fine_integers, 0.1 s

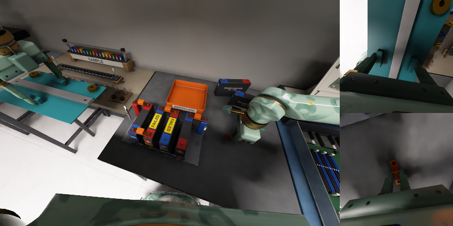R 386 -249 16, 0 0 -100, 97 -24 0, 17. L 421 420 208, 0 0 -100, 97 -24 0, 99. Base. Head 4 53. Camera 166 6 453, 60 4 -80, 7 -100 0
38640,-24924,1620,24722,19353,48,1675,42115,41987,20767,24765,19322,53,9938,0,0,0,681,9252

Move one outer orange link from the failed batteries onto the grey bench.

38599,-25021,1478,24742,19348,42,3175,42097,41975,20938,24755,19313,77,8937,-10,10,2,687,9245
